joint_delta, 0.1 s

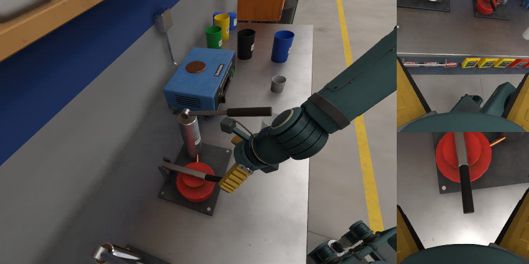R joints 44 10 19 118 102 -28 78, 485 -485 227, 41 -40 -82, -70 -71 0, 87. L joints -19 -28 2 126 23 47 133, 332 87 502, 45 -69 -56, -81 -58 7, 87. Torso joints 182. Camera 611 -281 655, -18 -61 -77, -90 41 -11

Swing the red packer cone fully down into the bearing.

done
